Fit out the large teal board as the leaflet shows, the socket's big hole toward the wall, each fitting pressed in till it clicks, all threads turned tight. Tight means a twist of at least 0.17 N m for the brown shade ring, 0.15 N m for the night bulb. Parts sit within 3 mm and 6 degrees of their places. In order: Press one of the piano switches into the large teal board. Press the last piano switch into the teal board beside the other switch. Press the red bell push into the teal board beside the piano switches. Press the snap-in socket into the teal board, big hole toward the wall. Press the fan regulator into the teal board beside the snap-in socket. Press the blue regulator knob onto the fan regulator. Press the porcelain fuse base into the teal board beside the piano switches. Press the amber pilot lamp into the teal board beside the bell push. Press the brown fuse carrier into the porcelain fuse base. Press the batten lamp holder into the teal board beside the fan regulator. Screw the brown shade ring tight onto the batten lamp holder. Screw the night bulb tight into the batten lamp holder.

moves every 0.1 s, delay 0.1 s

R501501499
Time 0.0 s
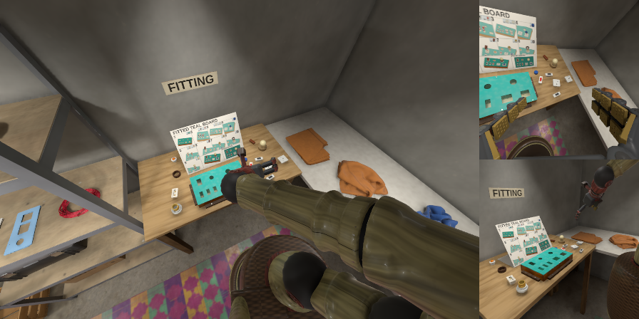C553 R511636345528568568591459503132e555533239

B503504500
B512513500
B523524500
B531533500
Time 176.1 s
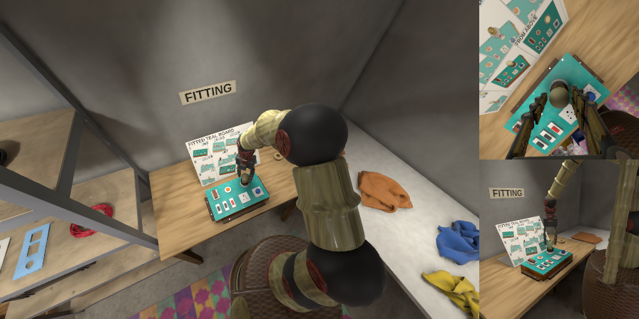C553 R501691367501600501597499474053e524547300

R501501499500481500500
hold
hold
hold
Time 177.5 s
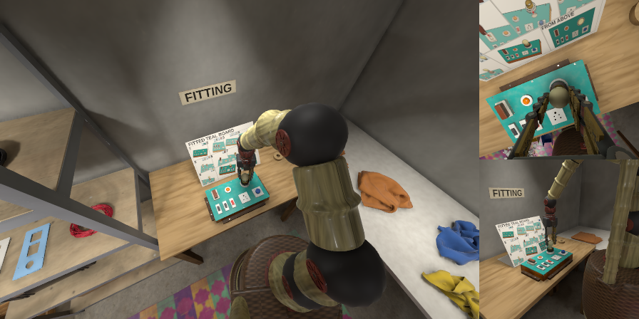C553 R501691367501600500599499510042e524547300

R501501499500546500500
R501501499500551500500
R501501499500552500500
R501501499500552500500
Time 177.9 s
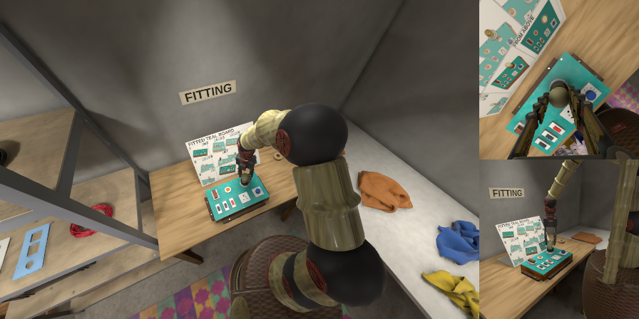C553 R501691367500600500588500452042e524547300

R501501499500551500500
R501501499500551500500
R501501499500552500500
R501501499500552500500
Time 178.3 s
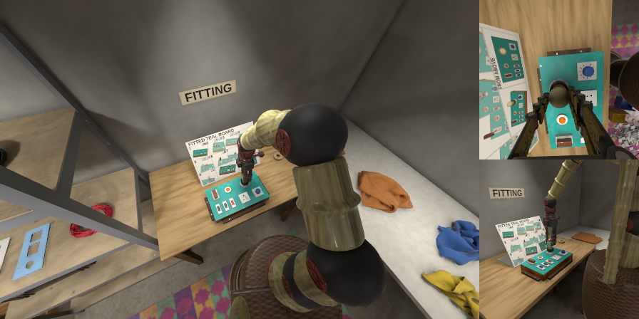C553 R501692367500600500530500405042e524547300

R501501499500552500500
R501501499500551500500
R501501499500551500500
R501501499500552500500
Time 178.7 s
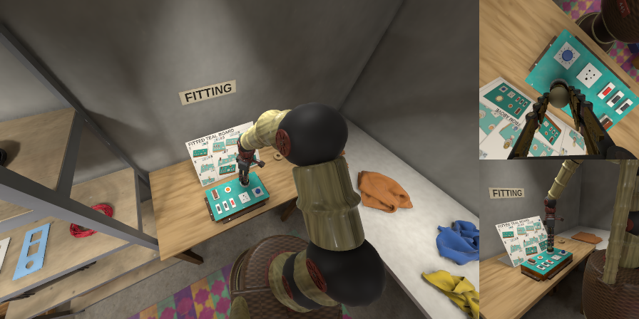C553 R501692367500600500454500411042e524547300

R501501499500552500500
R501501499500552500500
R501501499500552500500
R501501499500551500500
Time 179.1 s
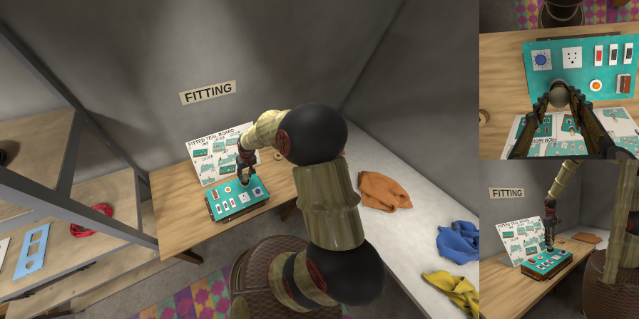C553 R501692367500600500405500468042e524547301

R501501499500551500500
R501501499500552500500
R500501499500552500500
R500501499500551500500
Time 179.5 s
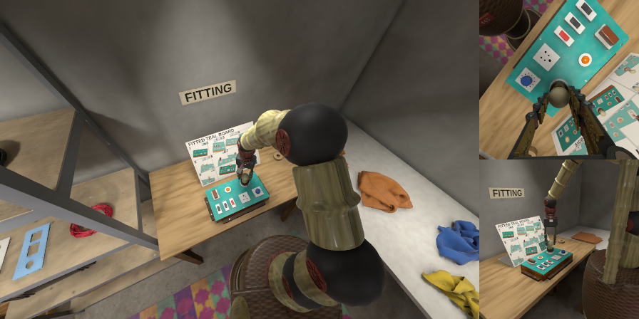C553 R501692367500600500410500544042e524547301

R501501499500551500500
R501501499500552500500
R501500499500552500500
R500500499500552500500
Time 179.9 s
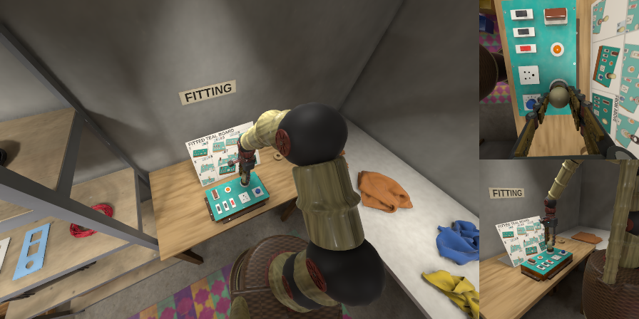C553 R501692367500600500466500594042e524547301

R500500499500552500500
R501500499500551500500
R501500499500551500500
R501500499500552500500
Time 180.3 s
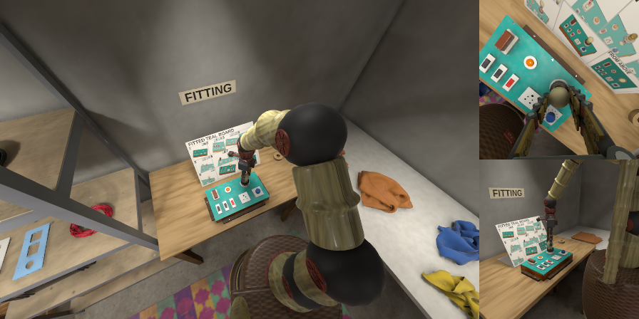C553 R501692367500600501541499591042e524547301

R501500499500540500500
R501500500500520500500
hold
hold
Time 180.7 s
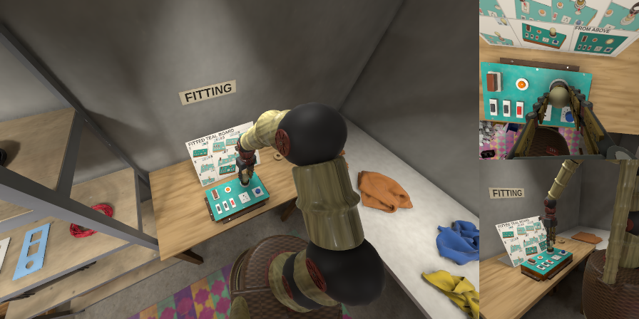C553 R501692367500600500583499555042e524547301

R501500499500500500510
hold
hold
hold
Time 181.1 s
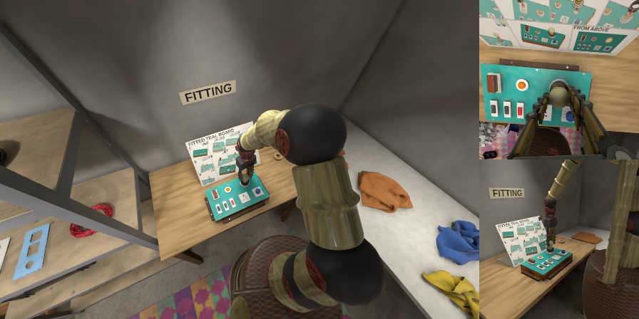C553 R501692367501600500584499555044e524548301

hold
hold
R501501499500496500500
R501501499500477500500
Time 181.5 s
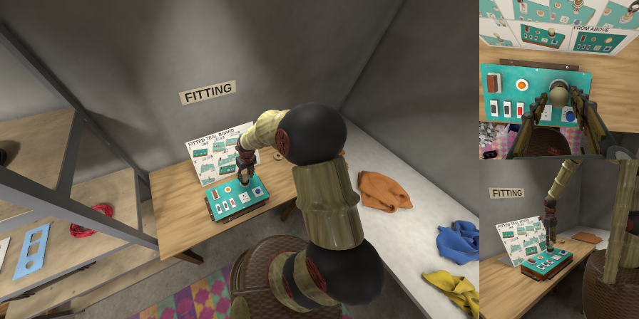C553 R501692367501600500583499555053e524547301

R500501499500458501500
R500500499500449501500
R501500499500447500500
R502500499500447500500
